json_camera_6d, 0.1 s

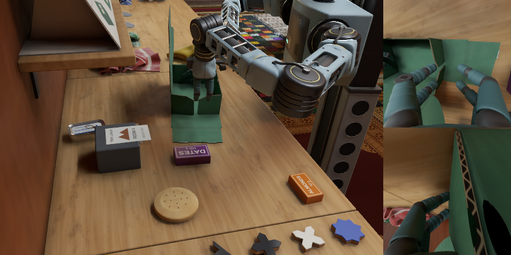R -13 -200 1378, -66 65 37, 5 53 -84, 3, tips 19 0 128, 19 19 128, -19 18 129, -19 -1 128. L 32 -111 1079, -3 66 75, 2 75 -66, 36, tips 19 26 131, 19 -26 131, -19 -26 131, -19 26 131. Base. Camera 1396, 3 -85 -53
{"right": {"position": [-0.013, -0.200, 1.378], "rotation": [0.745, 0.542, 0.388, 0.053, 0.533, -0.845], "gripper": 0.003, "thumb": [0.019, 0.000, 0.128], "index": [0.019, 0.019, 0.128], "middle": [-0.019, 0.018, 0.129], "ring": [-0.019, -0.001, 0.128]}, "left": {"position": [0.032, -0.111, 1.079], "rotation": [0.999, 0.008, 0.036, 0.018, 0.754, -0.657], "gripper": 0.036, "thumb": [0.019, 0.026, 0.131], "index": [0.019, -0.026, 0.131], "middle": [-0.019, -0.026, 0.131], "ring": [-0.019, 0.026, 0.131]}, "base": [0.000, 0.000, 0.000]}

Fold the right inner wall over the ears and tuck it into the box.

{"right": {"position": [-0.013, -0.199, 1.379], "rotation": [0.745, 0.543, 0.387, 0.048, 0.535, -0.843], "gripper": 0.000, "thumb": [0.019, 0.016, 0.117], "index": [0.019, -0.005, 0.117], "middle": [-0.019, -0.014, 0.112], "ring": [-0.019, 0.027, 0.107]}, "left": {"position": [0.047, -0.085, 1.020], "rotation": [0.999, 0.000, 0.040, 0.015, 0.920, -0.391], "gripper": 0.035, "thumb": [0.019, 0.025, 0.130], "index": [0.019, -0.026, 0.131], "middle": [-0.019, -0.025, 0.131], "ring": [-0.019, 0.026, 0.131]}, "base": [0.000, 0.000, 0.000]}
